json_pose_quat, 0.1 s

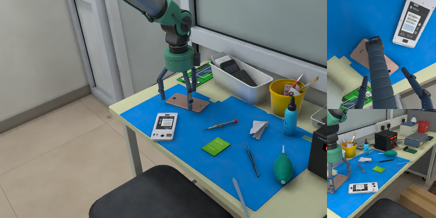R 903 121 21, 0 2 -100, -98 -21 0, 127. Camera 240 -756 710, 46 70 -55, 79 -60 -11
{"arm": {"position": [0.903, 0.121, 0.021], "rotation": [0.006, -0.776, 0.630, 0.007], "gripper": 0.127}}

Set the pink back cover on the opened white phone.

{"arm": {"position": [0.904, 0.111, 0.012], "rotation": [-0.001, -0.796, 0.605, 0.001]}}
